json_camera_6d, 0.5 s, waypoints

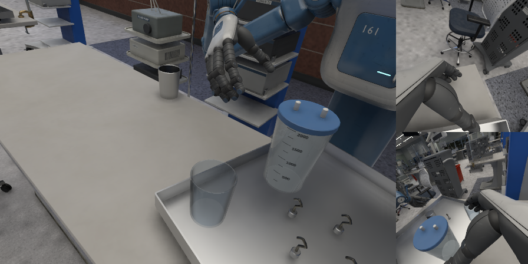R 149 -135 634, 57 82 4, -59 45 -67, 136, tips 21 -27 168, 30 162 169, 6 161 171, -18 161 166, -39 157 139. L 403 434 222, -78 60 16, -54 -79 28, 136, tips 21 15 175, 30 -148 177, 6 -149 178, -18 -150 173, -40 -147 146. Camera 547, 9 -81 -58
{"right": {"position": [0.149, -0.135, 0.634], "rotation": [0.567, -0.361, -0.740, -0.592, 0.447, -0.671], "gripper": 0.136, "thumb": [0.021, -0.027, 0.168], "index": [0.030, 0.162, 0.169], "middle": [0.006, 0.161, 0.171], "ring": [-0.018, 0.161, 0.166], "little": [-0.039, 0.157, 0.139]}, "left": {"position": [0.403, 0.434, 0.222], "rotation": [-0.298, -0.130, -0.946, -0.545, -0.790, 0.281], "gripper": 0.136, "thumb": [0.021, 0.015, 0.175], "index": [0.030, -0.148, 0.177], "middle": [0.006, -0.149, 0.178], "ring": [-0.018, -0.150, 0.173], "little": [-0.040, -0.147, 0.146]}}

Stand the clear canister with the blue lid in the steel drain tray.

{"right": {"position": [0.129, -0.161, 0.634], "rotation": [0.567, -0.361, -0.740, -0.590, 0.449, -0.671], "gripper": 0.136, "thumb": [0.021, -0.028, 0.168], "index": [0.030, 0.161, 0.170], "middle": [0.006, 0.161, 0.171], "ring": [-0.018, 0.161, 0.166], "little": [-0.040, 0.158, 0.138]}, "left": {"position": [0.403, 0.434, 0.223], "rotation": [-0.298, -0.131, -0.946, -0.546, -0.789, 0.281], "gripper": 0.136, "thumb": [0.021, 0.015, 0.175], "index": [0.030, -0.148, 0.177], "middle": [0.006, -0.149, 0.178], "ring": [-0.018, -0.150, 0.173], "little": [-0.040, -0.147, 0.146]}}
